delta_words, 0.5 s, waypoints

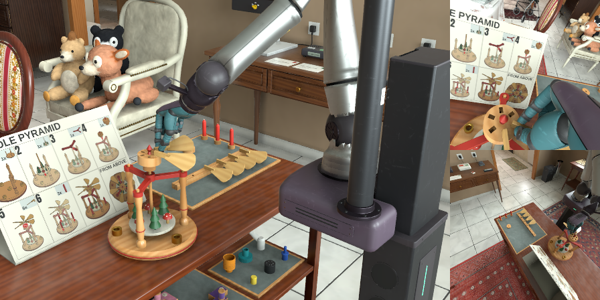R -157 538 1251, -28 95 -16, -53 -2 85, 0, tips 15 37 125, 16 54 126, 7 45 64, -10 42 58, -22 41 52. Base. Camera 790, 0 40 92, 100 -1 0

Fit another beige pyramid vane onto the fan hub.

R right 5 near 12 cw 23 open 1t501508498i502491497m500500500r500499500l501499501 B500500500
